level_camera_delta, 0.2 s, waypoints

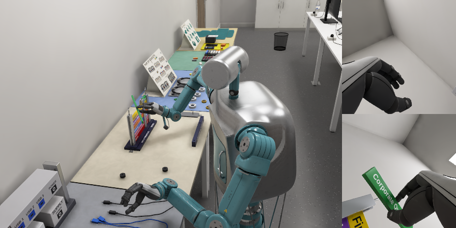R -227 769 1531, -100 -2 1, 1 -85 -53, 12, tips 15 27 124, 15 64 125, 7 45 63. L -206 785 802, -60 17 -78, 11 98 13, 32, tips 14 -23 125, 21 -70 125, 4 -70 125. Base. Camera 1005, -3 47 88, 100 6 0

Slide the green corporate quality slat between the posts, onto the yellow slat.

R497493508487514504488t502521494i503481493m500500500 L500500500500500500501t500500500i500500500m500500500 B500500500
